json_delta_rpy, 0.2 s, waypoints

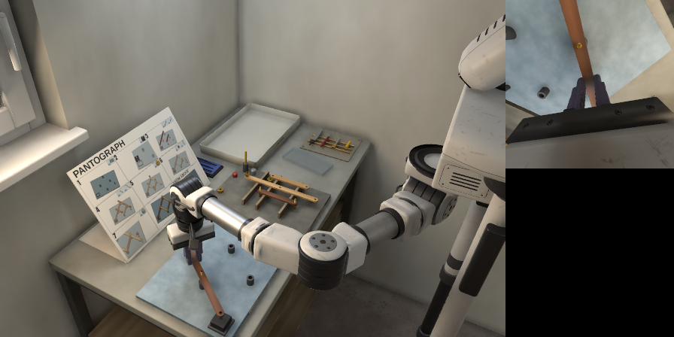R 741 275 65, 0 1 -100, 57 82 1, 17. Camera 227 890 928, 39 -71 -59, -87 -48 1

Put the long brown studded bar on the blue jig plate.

{"arm": {"position": {"x": 0.0, "y": -0.1, "z": -10.0}, "grip": 0.08}}
